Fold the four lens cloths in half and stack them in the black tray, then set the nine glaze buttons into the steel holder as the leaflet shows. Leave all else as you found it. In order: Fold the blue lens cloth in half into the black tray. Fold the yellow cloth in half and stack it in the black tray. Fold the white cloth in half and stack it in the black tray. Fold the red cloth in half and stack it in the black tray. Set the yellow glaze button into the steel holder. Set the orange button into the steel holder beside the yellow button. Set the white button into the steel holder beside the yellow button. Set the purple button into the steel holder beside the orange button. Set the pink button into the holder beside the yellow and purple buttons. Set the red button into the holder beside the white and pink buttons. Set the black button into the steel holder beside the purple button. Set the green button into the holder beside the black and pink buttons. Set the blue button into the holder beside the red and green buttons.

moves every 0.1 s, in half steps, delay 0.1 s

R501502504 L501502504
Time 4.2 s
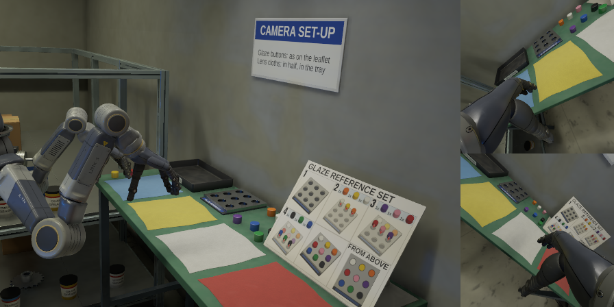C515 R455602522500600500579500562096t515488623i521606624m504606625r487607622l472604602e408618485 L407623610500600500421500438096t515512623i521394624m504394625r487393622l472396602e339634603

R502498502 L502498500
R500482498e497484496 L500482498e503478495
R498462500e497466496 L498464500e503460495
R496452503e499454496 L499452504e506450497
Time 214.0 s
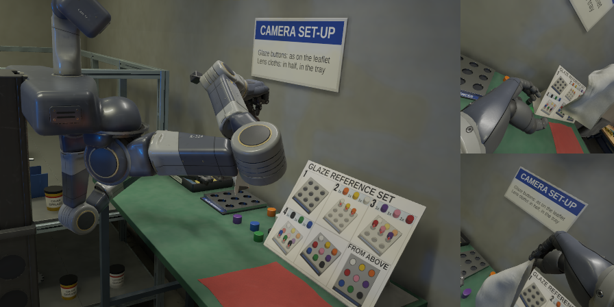C515 R520550558526582551549443566000t514545624i525549625m506552627r490543556l478542551e517550443 L493610585562521425423500436046t515484624i524423625m506422625r490460566l479461559e394637555

hold
hold
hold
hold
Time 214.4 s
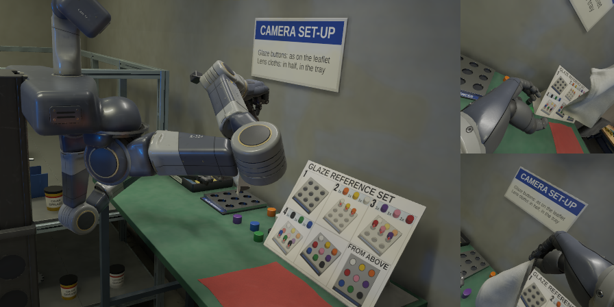C515 R520550558526582551549443566000t513545624i525549625m506552627r490543556l478542551e517550443 L493610585562521425423500436046t515484624i524423625m506422625r490460566l479461559e394637555

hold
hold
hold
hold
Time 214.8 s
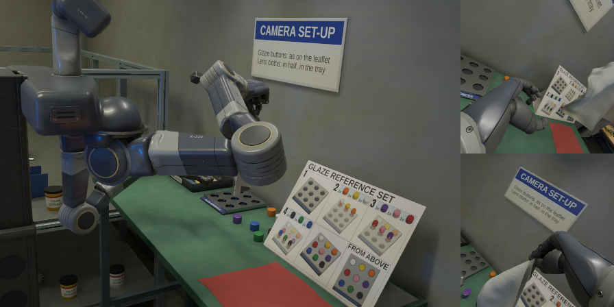C515 R520550558526582551549443566000t513545624i525549625m506552627r490543556l478542551e517550443 L493610585562521425423500436046t515484624i524423625m506422625r490460566l479461559e394637555

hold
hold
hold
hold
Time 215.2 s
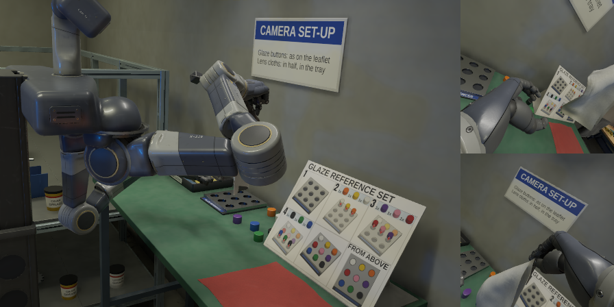C515 R520550558526582551549443566000t513545624i525549625m506552627r490543556l478542551e517550443 L493610585562521425423500436046t515484624i524423625m506422625r490460566l479461559e394637555

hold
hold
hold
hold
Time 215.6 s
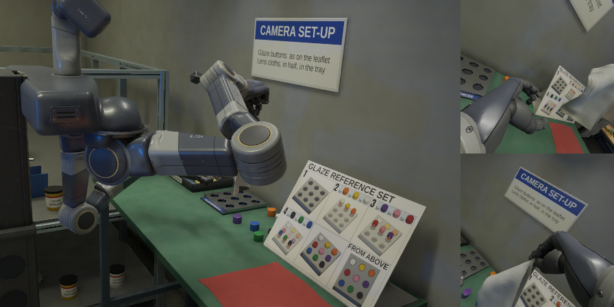C515 R520550558526582551549443566000t513545624i525549625m506552627r490543556l478542551e517550443 L493610585562521425423500436046t515484624i524423625m506422625r490460566l479461559e394637555

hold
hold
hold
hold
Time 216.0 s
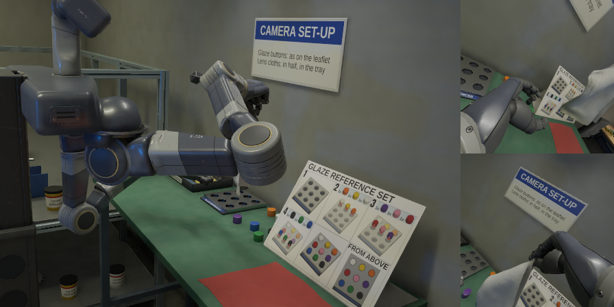C515 R520550558526582551549443566000t513545624i525549625m506552627r490543556l478542551e517550443 L493610585562521425423500436046t515484624i524423625m506422625r490460566l479461559e394637555

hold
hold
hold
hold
